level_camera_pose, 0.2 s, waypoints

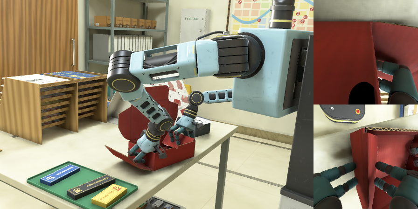R 115 486 1266, -31 90 -29, -66 -43 -62, 35, tips 19 -25 112, 19 26 114, -19 24 111, -19 -24 111. L -42 500 1128, -33 88 35, -73 0 -69, 0, tips 19 6 107, 19 -6 107, -19 -6 107, -19 7 107. Base. Camera 516, 1 23 97, 100 -5 0
R529621566469590471434457438035t500500500i500500500m500500500r500500500 L490625532467588535427500431000t500500500i500500500m500500500r500500500 B500500500

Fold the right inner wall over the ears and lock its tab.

R530623567481597482430474434029t500503498i500495496m500496498r500503498 L490625532466587535427500432000t500490492i500515487m500515483r500485488
